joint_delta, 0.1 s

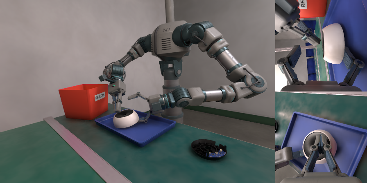R joints 58 15 -75 97 -138 55 53, 501 139 73, 36 60 -71, 52 -77 -38, 0. L joints -10 41 -16 119 -113 15 -125, 450 172 65, 76 -62 -21, -16 14 -98, 96. Torso joints 322. Camera 768 681 264, -56 -80 -19, -81 58 -6

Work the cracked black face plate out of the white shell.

R495498498492496492496500
